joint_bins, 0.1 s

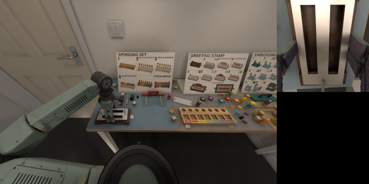R joints -91 93 81 130 80 97 51, 539 158 40, -5 0 -100, -100 1 5, 82. Torso joints 608. Base. Head 0 46. Camera 237 0 539, 70 0 -72, 0 -100 0

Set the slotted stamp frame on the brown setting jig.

126 127 128 131 131 126 128 149 128 128 128 128 128 128
